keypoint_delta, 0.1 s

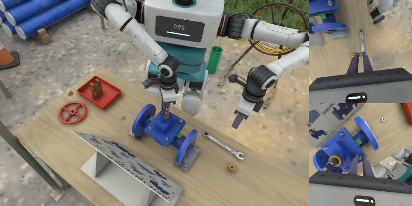R 66 797 600, 0 100 0, -16 0 99, 16. L 351 744 502, 0 100 0, 58 0 81, 16. Base. Camera 962, 2 78 63, 100 -3 0

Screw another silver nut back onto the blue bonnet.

R500500500502500485498500515 L500500500491500488509500513 B500500500
